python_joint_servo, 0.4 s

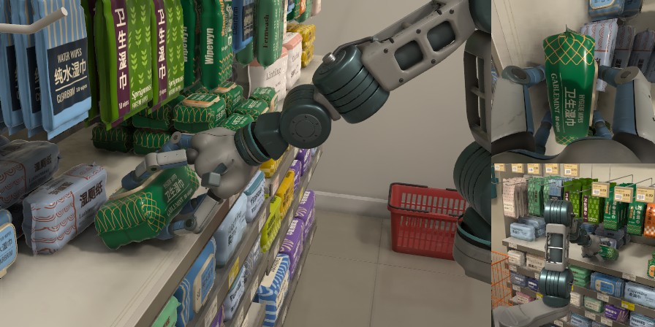R joints 25 -44 4 129 16 -7 58, 705 1 61, 83 -1 -56, 39 -71 59, 105, tips 0 -62 158, 61 0 159, 0 62 160, -62 0 159. Torso joints 505. Camera 370 807 443, 23 -91 -36, -97 -25 3
arm.servo_j([0.434, -0.761, 0.073, 2.251, 0.280, -0.127, 1.013])
arm.gripper.move(0.105)
arm.move_thumb(0.000, -0.062, 0.158)
arm.move_index(0.061, 0.000, 0.159)
arm.move_middle(0.000, 0.062, 0.160)
arm.move_ring(-0.062, 0.000, 0.159)
torso.move(0.505)

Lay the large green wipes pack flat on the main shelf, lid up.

arm.servo_j([0.434, -0.762, 0.073, 2.254, 0.280, -0.128, 1.015])
arm.gripper.move(0.160)
arm.move_thumb(0.000, -0.098, 0.156)
arm.move_index(0.092, 0.000, 0.158)
arm.move_middle(0.000, 0.092, 0.158)
arm.move_ring(-0.099, 0.000, 0.156)
